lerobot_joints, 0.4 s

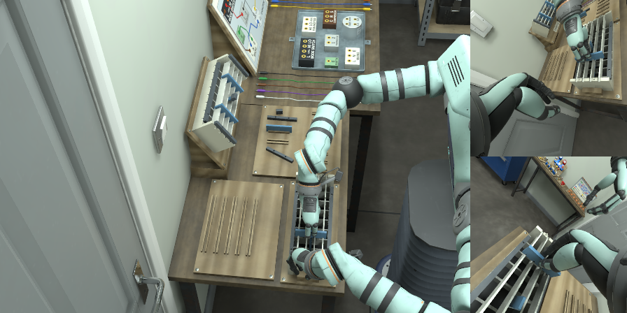R joints 92 17 -67 78 108 -68 4, 467 169 100, -3 0 -100, 1 100 0, 2, tips 12 32 105, 18 47 106, 3 47 105. L joints 32 95 -10 111 125 -70 7, 480 348 188, 0 0 -100, -77 64 0, 14, tips 13 -26 104, 18 -53 106, 3 -53 106. Torso joints 183. Base. Camera 462 1104 1523, 13 -63 -76, -99 -14 -6
{"right_j1.pos": 91.8, "right_j2.pos": 17.3, "right_j3.pos": -66.9, "right_j4.pos": 77.9, "right_j5.pos": 107.6, "right_j6.pos": -67.6, "right_j7.pos": 4.4, "right_grip.pos": 3, "right_thumb_x.pos": 12.3, "right_thumb_y.pos": 31.6, "right_thumb_z.pos": 105.1, "right_index_x.pos": 17.7, "right_index_y.pos": 46.5, "right_index_z.pos": 106.1, "right_middle_x.pos": 3.1, "right_middle_y.pos": 46.9, "right_middle_z.pos": 105.5, "left_j1.pos": 31.8, "left_j2.pos": 95.5, "left_j3.pos": -10.5, "left_j4.pos": 110.9, "left_j5.pos": 125.2, "left_j6.pos": -69.6, "left_j7.pos": 6.6, "left_grip.pos": 18, "left_thumb_x.pos": 12.9, "left_thumb_y.pos": -26.0, "left_thumb_z.pos": 104.2, "left_index_x.pos": 17.7, "left_index_y.pos": -53.0, "left_index_z.pos": 105.5, "left_middle_x.pos": 3.1, "left_middle_y.pos": -52.5, "left_middle_z.pos": 105.5, "t1.pos": 182.5, "forward.pos": 0.0, "left.pos": 0.0, "turn_left.pos": 0.0}

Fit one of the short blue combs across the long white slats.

{"right_j1.pos": 91.4, "right_j2.pos": 17.3, "right_j3.pos": -67.0, "right_j4.pos": 78.0, "right_j5.pos": 107.2, "right_j6.pos": -67.4, "right_j7.pos": 4.2, "right_grip.pos": 0, "right_thumb_x.pos": 12.5, "right_thumb_y.pos": 37.3, "right_thumb_z.pos": 102.9, "right_index_x.pos": 17.5, "right_index_y.pos": 43.6, "right_index_z.pos": 104.6, "right_middle_x.pos": 3.4, "right_middle_y.pos": 44.3, "right_middle_z.pos": 104.2, "left_j1.pos": 31.8, "left_j2.pos": 95.5, "left_j3.pos": -10.5, "left_j4.pos": 110.9, "left_j5.pos": 125.2, "left_j6.pos": -69.6, "left_j7.pos": 6.6, "left_grip.pos": 18, "left_thumb_x.pos": 13.1, "left_thumb_y.pos": -26.1, "left_thumb_z.pos": 104.2, "left_index_x.pos": 18.0, "left_index_y.pos": -53.5, "left_index_z.pos": 105.1, "left_middle_x.pos": 3.1, "left_middle_y.pos": -52.5, "left_middle_z.pos": 105.5, "t1.pos": 182.5, "forward.pos": 0.0, "left.pos": 0.0, "turn_left.pos": 0.0}
